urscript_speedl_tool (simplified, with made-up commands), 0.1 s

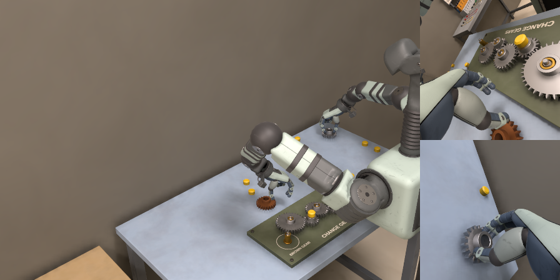R 443 1178 1968, 0 100 -1, -96 0 28, 25, tips 13 19 104, 20 56 105, 5 56 105, -8 34 52. L 176 1137 1472, 2 100 0, -95 1 -30, 45, tips 12 -10 104, 20 -68 105, 5 -68 105, -8 -34 55. Base. Camera 1209, -3 52 85, 100 6 0

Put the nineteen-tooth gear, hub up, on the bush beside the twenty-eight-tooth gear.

right: speedl(in_tool([0.069, -0.027, -0.064, 0.01, 0.01, -0.37]), a=5)
right: rq_move(224)
right: set_thumb([-0.006, 0.011, -0.002])
right: set_index([0.000, 0.000, 0.000])
right: set_middle([0.000, 0.000, 0.000])
right: set_ring([0.000, 0.000, 0.000])
left: speedl(in_tool([-0.134, 0.072, 0.035, 0.00, 0.00, 0.00]), a=5)
left: rq_move(111)
left: set_thumb([0.000, 0.000, 0.000])
left: set_index([0.000, 0.000, 0.000])
left: set_middle([0.000, 0.000, 0.000])
left: set_ring([0.000, 0.000, 0.000])
set_base([0.000, 0.000, 0.00])
